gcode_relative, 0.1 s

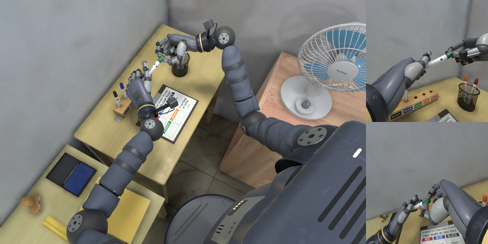R 601 -232 245, 9 90 -43, 100 -8 3, 2, tips 19 34 107, 18 57 109, 7 45 62, -10 43 56, -22 42 51. L 618 -182 171, 46 -70 -54, -83 -13 -54, 0, tips 64 -96 79, 23 -54 79, 5 -54 83, -12 -51 78, -30 -48 68. Base. Camera 192 112 869, 28 -34 -90, -72 -70 4

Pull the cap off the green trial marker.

T1 G91 G1 X0.0 Y0.0 Z0.0 A0.0 B0.0 C0.0 S0.2
T2 G91 G1 X-0.3 Y-7.5 Z3.5
T2 M100 (index) 0.2 0.7 -2.9
T2 M100 (middle) 0.0 1.0 -3.5
T2 M100 (ring) 0.0 0.9 -3.1
T2 M100 (little) -0.3 1.1 -2.7
